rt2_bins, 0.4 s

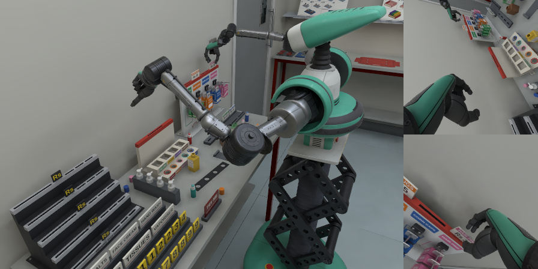R 686 -353 1152, 10 -18 -98, 99 6 9, 28, tips 15 26 124, 24 68 126, 6 68 125, -10 40 65, -22 39 59. L 537 452 1249, 64 27 -72, -38 92 1, 24, tips 15 -20 124, 15 -74 126, 6 -43 74, -10 -40 66, -21 -39 59. Base. Camera -173 1158 1675, 46 -73 -51, -86 -52 -3

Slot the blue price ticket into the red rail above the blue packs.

0 79 129 145 129 127 128 182 128 128 128 128 128 128 128 128 128 128 128 128 128 128 128 128 128 128 128 128 128 191 128 128 128 128 128 128 128 128 128 128 128 128 128 128 128 128 128 128
